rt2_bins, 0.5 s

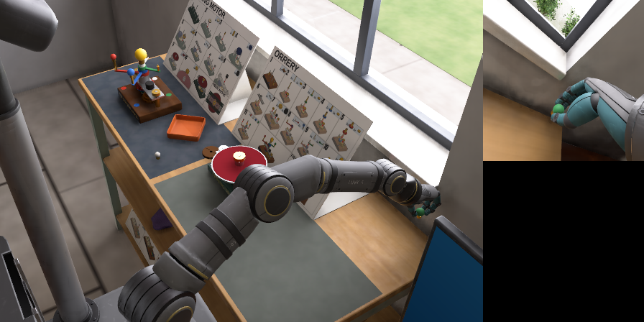R 733 17 104, 18 3 -98, 95 -28 16, 14, tips 13 24 104, 20 50 106, 6 51 105. Base. Camera -84 -514 1043, 39 64 -66, 86 -52 0

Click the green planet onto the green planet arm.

0 92 152 145 128 128 138 253 128 128 128 128 128 128 128 128 128 128 128 128
